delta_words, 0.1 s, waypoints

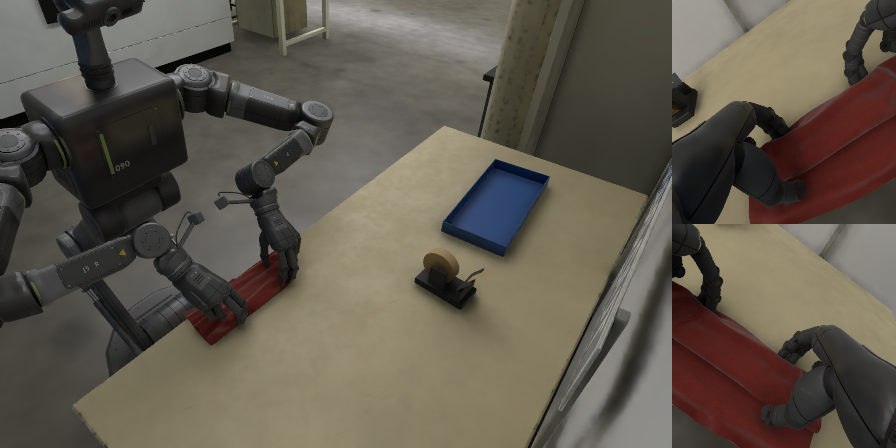R -232 774 631, 16 98 10, 85 -8 -52, 62, tips 15 8 125, 24 85 126, 6 86 125, -10 40 66, -21 39 60. L -139 775 750, -7 98 -18, -68 8 73, 60, tips 15 -9 124, 24 -83 125, 6 -85 125, -10 -40 66, -21 -39 59. Base. Camera 1592, 0 64 76, 100 0 0

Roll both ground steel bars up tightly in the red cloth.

R left 2 down 4 away 2 tipaway 0 open 5t499494500i500500499m500501500r500500499l499500499 L left 1 down 3 away 1 tipaway 0 open 5t499503501i500499500m500499500r500499500l501500500 B500500500
